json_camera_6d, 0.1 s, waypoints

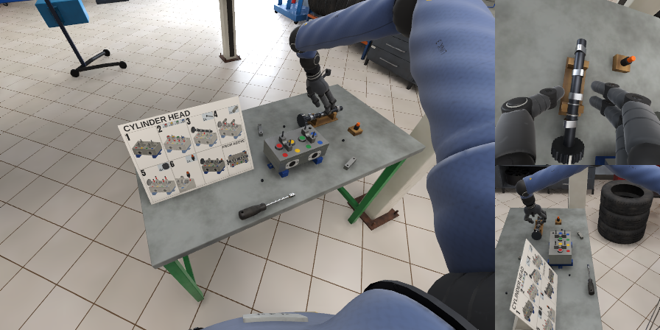R 364 -284 1068, 44 52 73, 48 55 -68, 46, tips 0 -35 177, 15 33 178, -15 33 178. Base. Head -12 49. Camera 1539, 0 -65 -76
{"arm": {"position": [0.364, -0.284, 1.068], "rotation": [0.757, -0.653, 0.003, 0.479, 0.552, -0.683], "gripper": 0.046, "thumb": [0.000, -0.035, 0.177], "index": [0.015, 0.033, 0.178], "middle": [-0.015, 0.033, 0.178]}, "base": [0.000, 0.000, 0.000], "head": [-0.209, 0.855]}

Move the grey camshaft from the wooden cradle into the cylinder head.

{"arm": {"position": [0.364, -0.268, 1.087], "rotation": [0.757, -0.653, 0.003, 0.478, 0.552, -0.683], "gripper": 0.046, "thumb": [0.000, -0.035, 0.177], "index": [0.015, 0.033, 0.178], "middle": [-0.015, 0.034, 0.178]}, "base": [0.000, 0.000, -0.001], "head": [-0.201, 0.855]}
